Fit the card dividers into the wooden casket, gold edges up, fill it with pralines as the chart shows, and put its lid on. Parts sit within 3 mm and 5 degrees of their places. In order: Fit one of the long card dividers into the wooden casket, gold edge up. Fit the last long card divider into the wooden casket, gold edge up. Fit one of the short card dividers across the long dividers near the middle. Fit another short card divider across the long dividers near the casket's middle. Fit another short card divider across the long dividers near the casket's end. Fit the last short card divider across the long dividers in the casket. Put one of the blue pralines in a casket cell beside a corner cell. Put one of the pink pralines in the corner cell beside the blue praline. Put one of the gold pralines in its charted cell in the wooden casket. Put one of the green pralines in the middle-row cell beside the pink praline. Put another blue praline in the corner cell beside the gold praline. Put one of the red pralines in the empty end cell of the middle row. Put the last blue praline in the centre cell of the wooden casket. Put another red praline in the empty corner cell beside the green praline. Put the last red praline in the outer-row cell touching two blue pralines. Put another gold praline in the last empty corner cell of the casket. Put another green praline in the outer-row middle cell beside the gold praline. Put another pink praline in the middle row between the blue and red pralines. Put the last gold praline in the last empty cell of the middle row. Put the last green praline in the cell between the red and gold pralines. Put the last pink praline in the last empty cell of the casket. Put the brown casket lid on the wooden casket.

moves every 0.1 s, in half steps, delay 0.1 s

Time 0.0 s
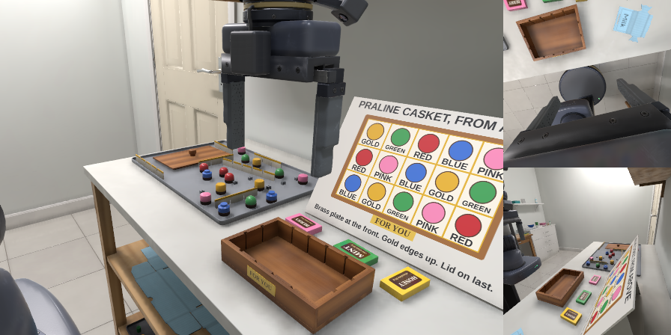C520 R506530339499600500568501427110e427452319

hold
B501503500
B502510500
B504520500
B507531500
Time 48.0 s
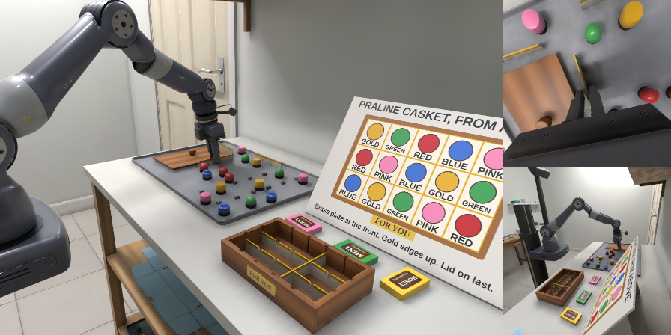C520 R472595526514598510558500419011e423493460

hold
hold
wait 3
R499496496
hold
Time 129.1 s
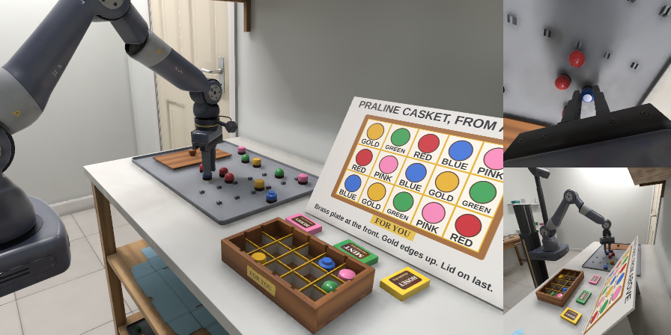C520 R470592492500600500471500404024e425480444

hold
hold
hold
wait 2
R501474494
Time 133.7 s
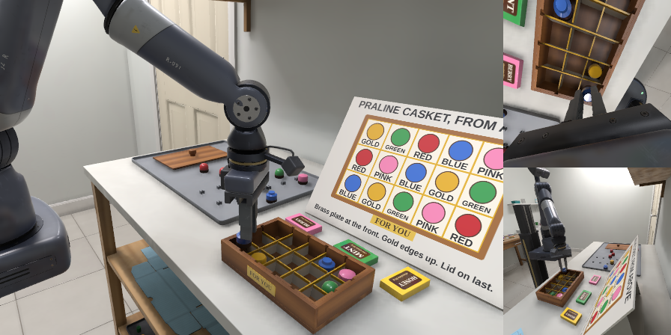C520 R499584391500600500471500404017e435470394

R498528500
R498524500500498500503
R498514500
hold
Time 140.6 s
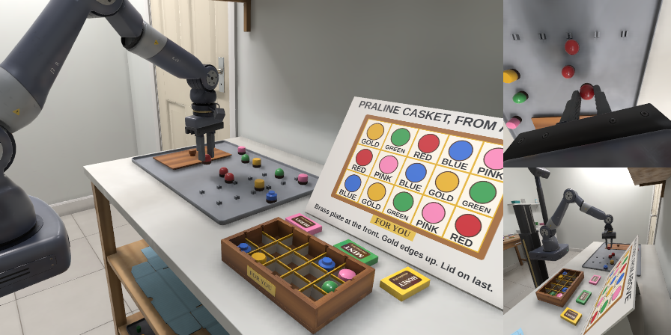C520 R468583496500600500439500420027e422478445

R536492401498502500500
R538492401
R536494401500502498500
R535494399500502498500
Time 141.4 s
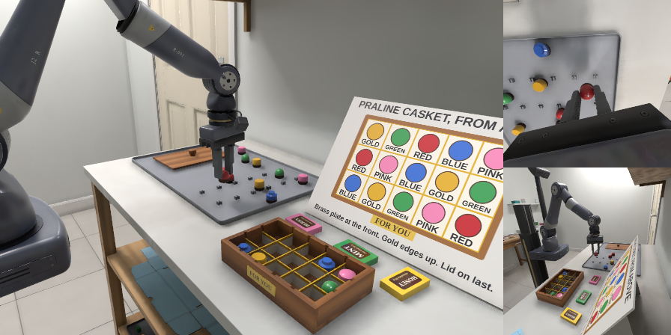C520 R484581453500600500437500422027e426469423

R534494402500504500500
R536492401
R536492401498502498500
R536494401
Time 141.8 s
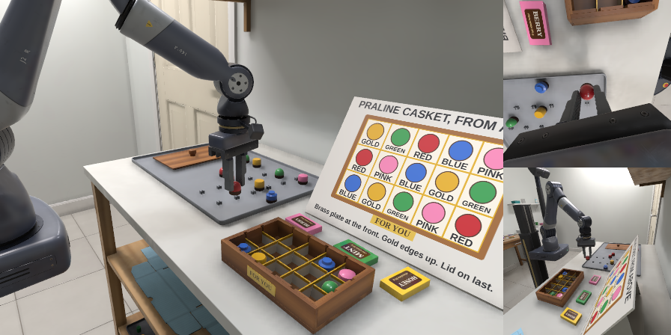C520 R492579432500600500436500423027e429468413

R534494404498502500500
R534494404
R534494402498502500500
R533496406
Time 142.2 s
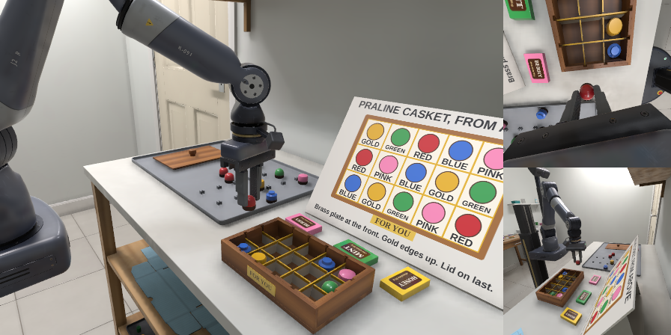C520 R500578411499600500435500424027e432469404

R525512428500502500500
R516526454
R506522480
hold
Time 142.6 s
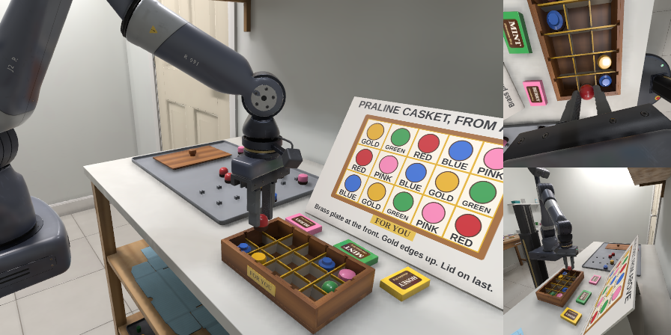C520 R505582398499600500434499425027e437472397

hold
hold
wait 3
R498500502
hold
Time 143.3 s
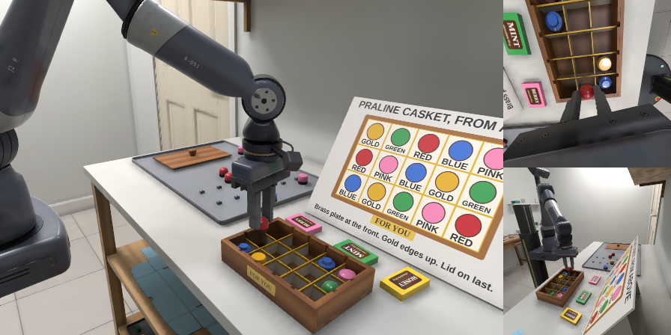C520 R505582398499600500434499425027e438472397

hold
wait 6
R500516498
R500534498
R500540498
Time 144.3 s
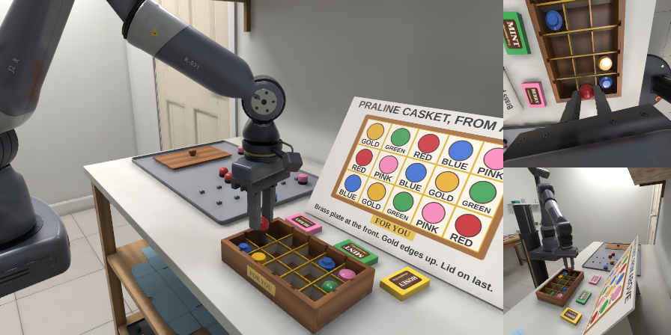C520 R505583398499600500434499425027e438473397

R500532500500502498510
R498518500
R498504500
hold
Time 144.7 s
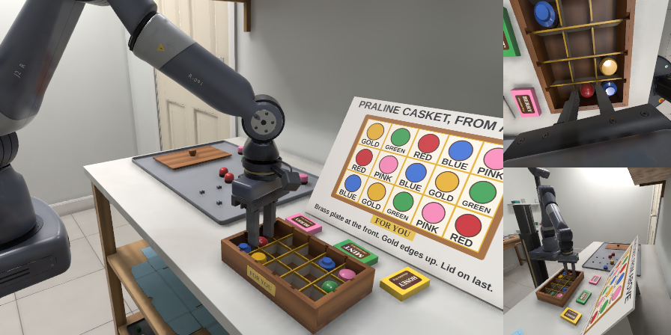C520 R505590398500600500433500425036e442476397

hold
R500500500500500500492
hold
hold
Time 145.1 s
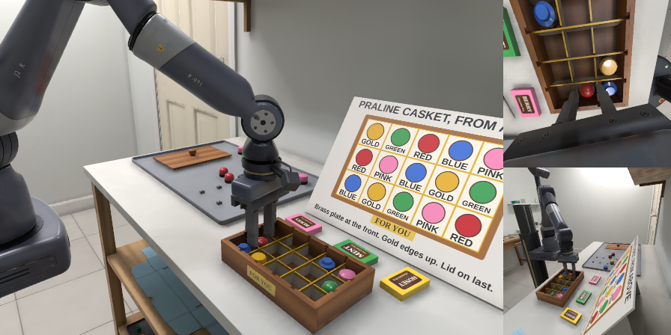C520 R505590398500600500433500425033e442476397

hold
hold
R498470502
R500442512500498500503
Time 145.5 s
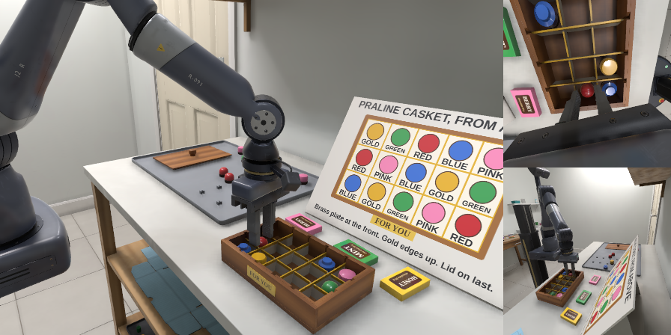C520 R505590398499600500433499425029e442476397

R505444546
R511466577500498500504
R512482593500496500500
R513490599500496500503
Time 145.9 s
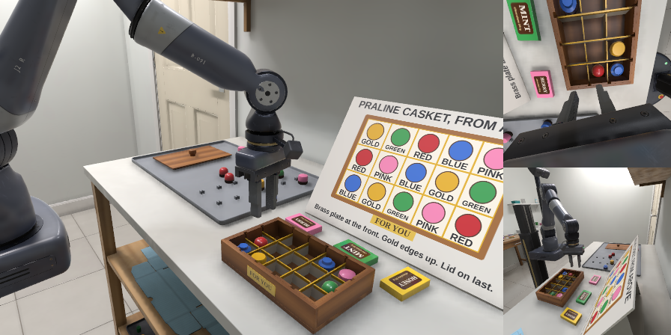C520 R507580409500600499435499424036e438473401

R514494601500496500500
R513494599502496500503
R513494597502496500500
R513492599502496500503
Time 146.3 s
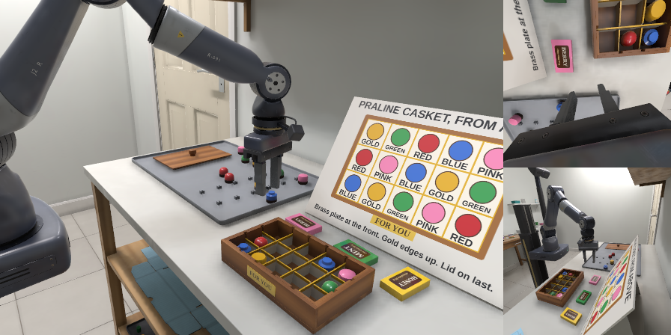C520 R510579431500600499437499422042e440476411

R513494599502496500500
R512496593502496500500
R509512569500496500500
R504528544
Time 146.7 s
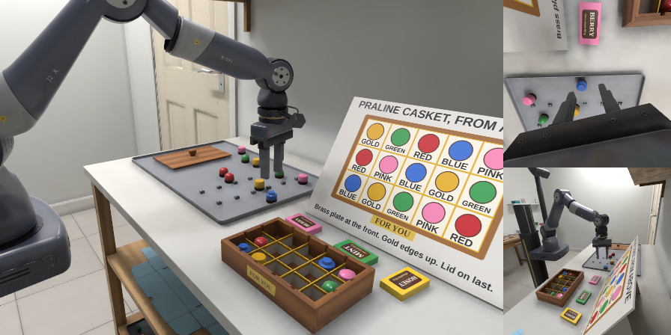C520 R513578452500600500439500420045e442481421

R501522518
hold
R500498498
hold
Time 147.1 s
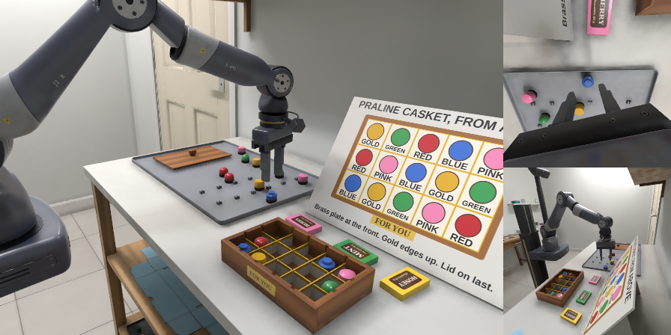C520 R513582456500600499440499420045e445485425

hold
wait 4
R497524496502500500479
R498550492
R498554492
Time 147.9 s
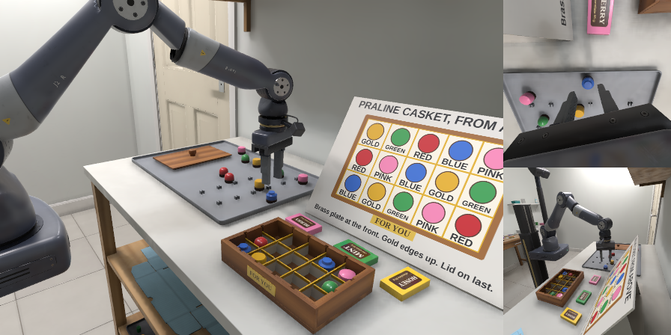C520 R513586455500600500440500420037e445486425

R499538496
R498520498
hold
R498502498500500500490
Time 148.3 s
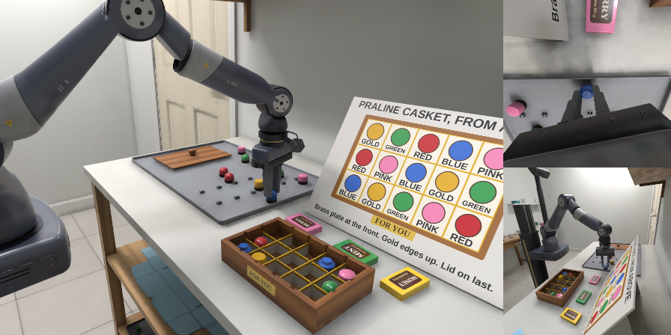C520 R513593455500600500440500420024e448489426

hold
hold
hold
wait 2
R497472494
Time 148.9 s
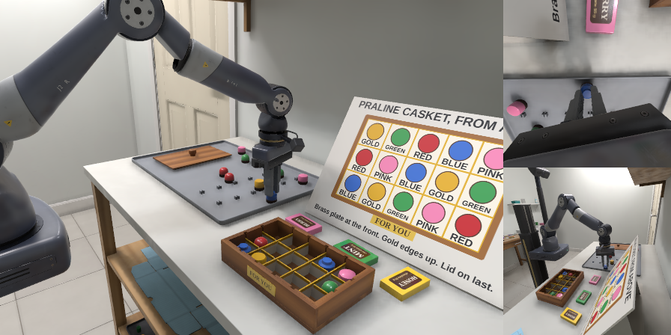C520 R513592455500600500440500420017e448489426

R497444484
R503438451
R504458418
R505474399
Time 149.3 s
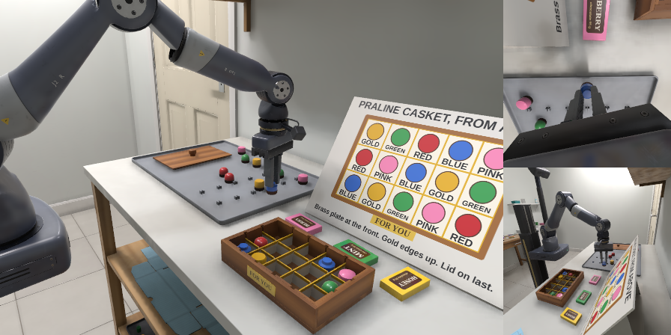C520 R513584450500600500440500420017e445484422

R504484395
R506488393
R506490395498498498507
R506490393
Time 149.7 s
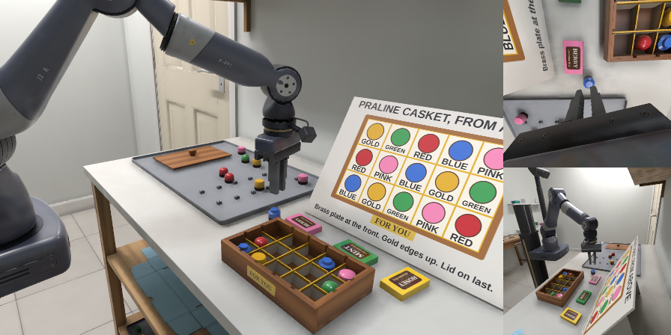C520 R515580428500600501440501420014e443479411

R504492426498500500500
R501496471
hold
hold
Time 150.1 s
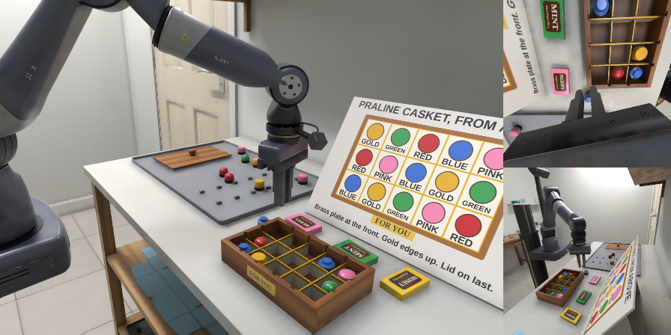C520 R516578413500600500440500420015e443477404

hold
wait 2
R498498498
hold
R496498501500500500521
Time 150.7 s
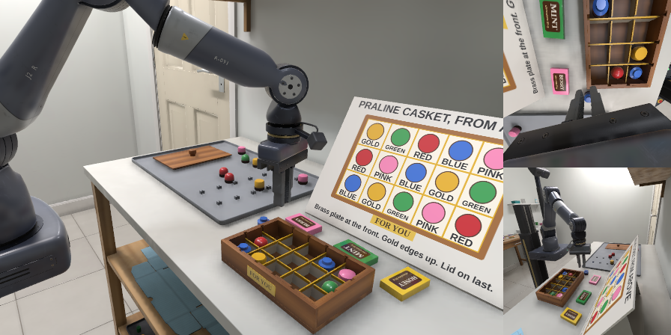C520 R516578413500600500440500420015e443477404

R479498520
R461500542500500500527
R458514545
R469528530
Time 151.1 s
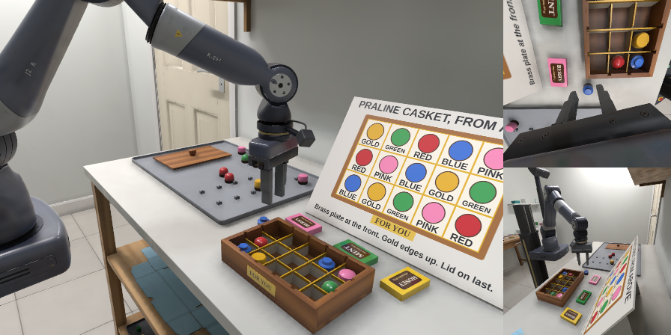C520 R511579418500600500440500420041e441475406

R483524516
R493508505
hold
hold
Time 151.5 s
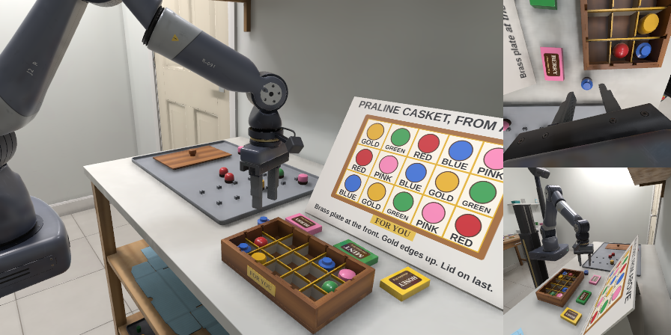C520 R507583422500600500440499420046e440475408

hold
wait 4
R498526500502500500478
R496550501
R496554501
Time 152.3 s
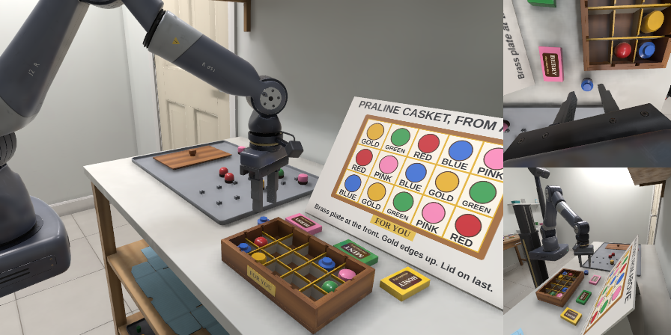C520 R507587422500600500440500420038e441476408

R496540501
R498522500
R498506500
hold
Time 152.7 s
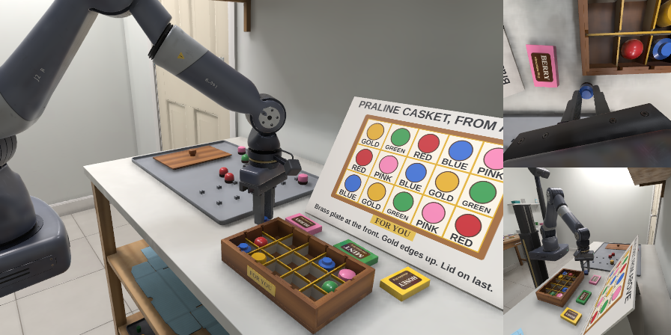C520 R507593422500600501440500420024e444479409

R498502500500500500490
hold
R498502498
hold
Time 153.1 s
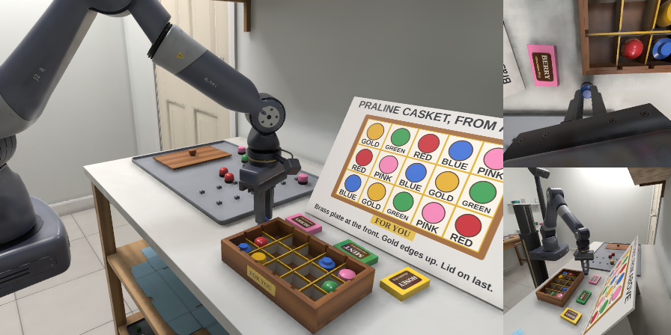C520 R507593422500600501440501420017e444479409

hold
hold
R497474496
R498444492
R506424476
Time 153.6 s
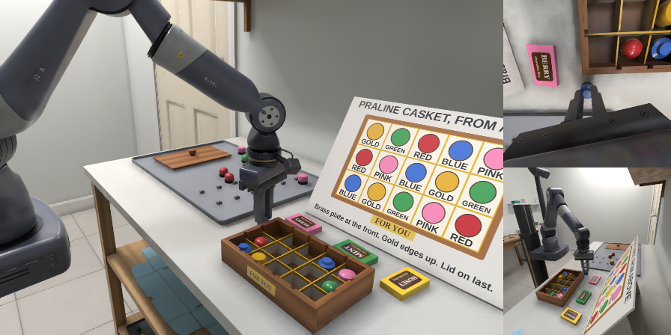C520 R507592422500600501440500420017e443478409

R511424453
R518446427
R522474412
R524490404498500500500
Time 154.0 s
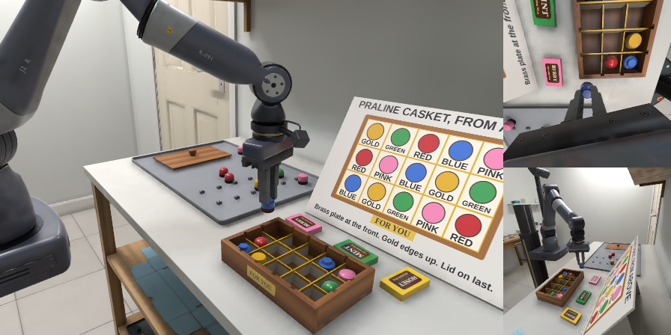C520 R510577412500600501440501420017e438473403

R524494404
R524496404
R523500408
R517516431
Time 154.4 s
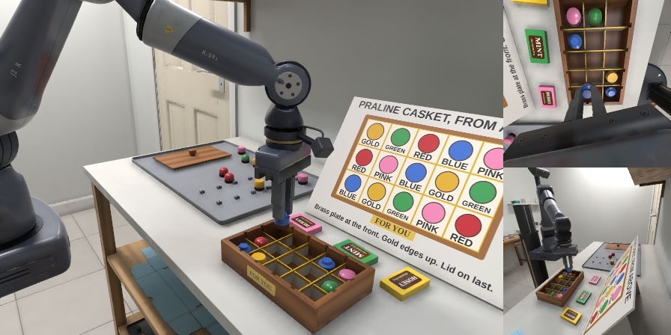C520 R515576391500600500440500420017e441476394

R510530457
R504522481
hold
hold
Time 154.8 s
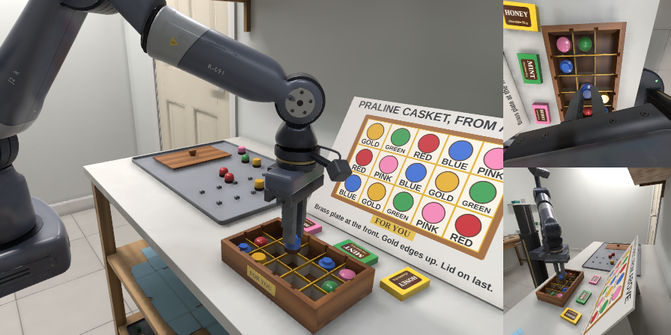C520 R518580381500600500440500420017e445479389

hold
hold
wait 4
R500514500
R500530502
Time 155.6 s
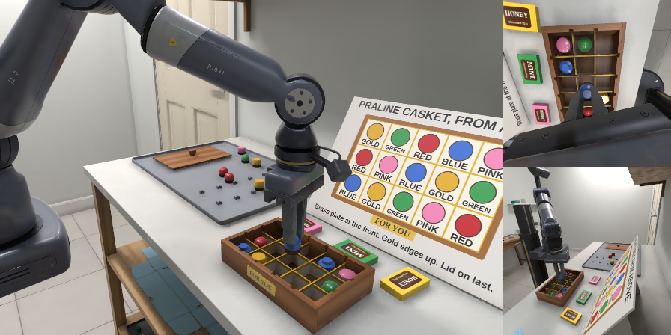C520 R518580381500600500440500420017e445479389

R500536502
R500530502
R500526500
R498524500500500500503
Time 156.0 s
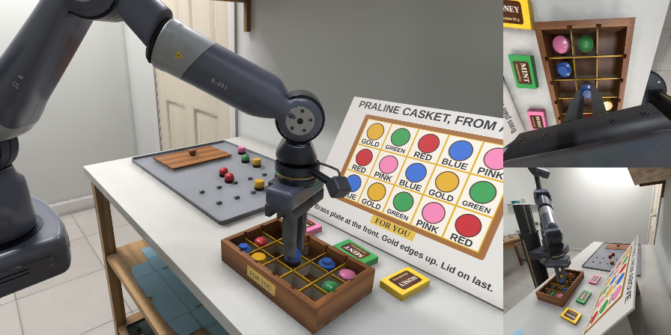C520 R519587381500600500440500420017e448482389

R498516500
hold
hold
hold
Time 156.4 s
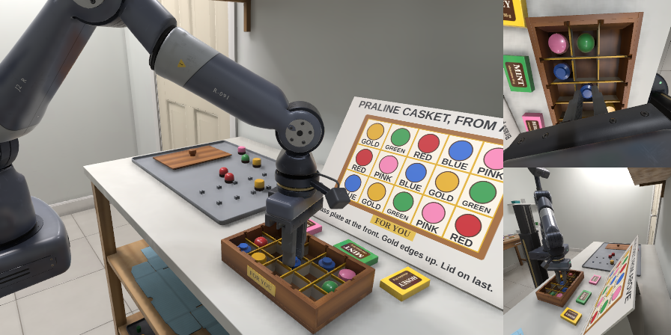C520 R519590381500600500440500420020e449484389

hold
R497466505
R491438518500502500503
R482444552500506498500
R472472585500508500503
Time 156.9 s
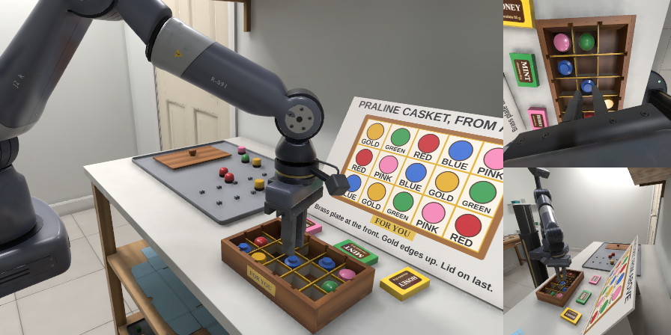C520 R518584383500600500440500420023e446480390

R467488602500508500500
R465494605500510500500
R465496605502510500500
R467496602502510500505
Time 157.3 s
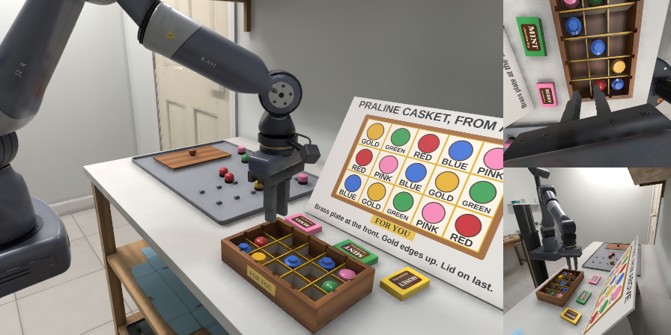C520 R511580404500600499434500425026e440475400

R465498603500510502500
R465498605500510500503
R465498603502510500500
R465496605502508500503
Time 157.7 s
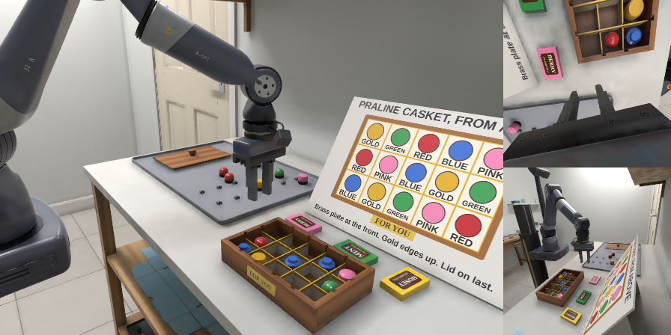C520 R504580426500600499429500430034e436472410

R467496602502508500500
R465496605502510500500
R465498603502510502500
R465498603500510502505
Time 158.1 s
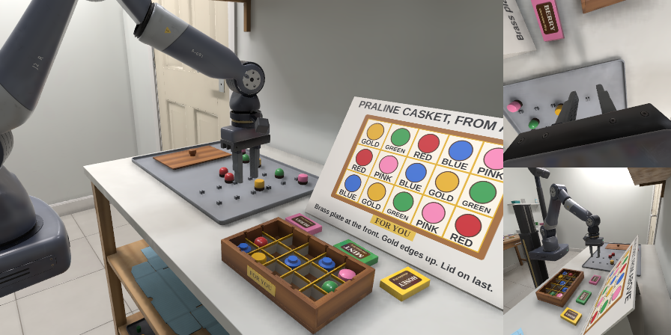C520 R497579449501600500424500435037e433472420

R465496605500510500500
R465496603502510500503
R465496603502510500500
R466500598502508500500
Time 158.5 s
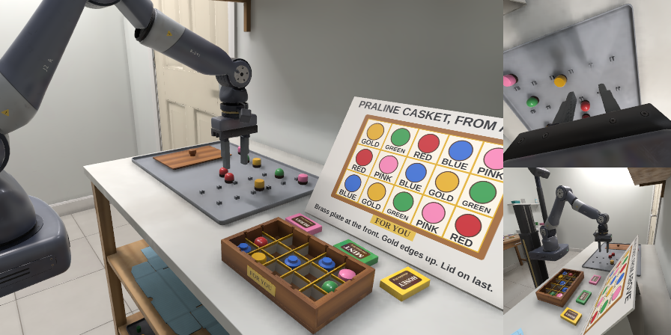C520 R489579471500600500419500441045e430475431

R474514576502506500500
R484530546
R494522520500502500500
R497506505
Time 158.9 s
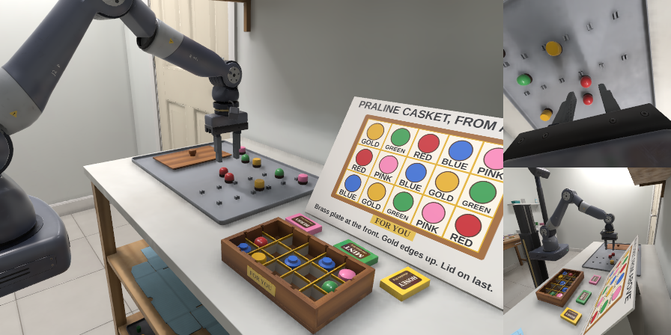C520 R484582488500600500417500445045e429480440

hold
hold
hold
hold
hold
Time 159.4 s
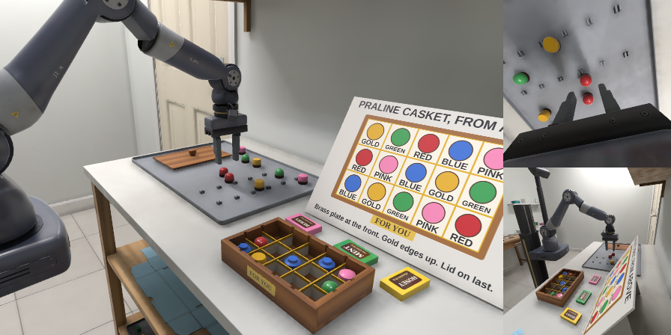C520 R483583489500600499416500445045e429480441

R501498496
hold
hold
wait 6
R498526498502500500492
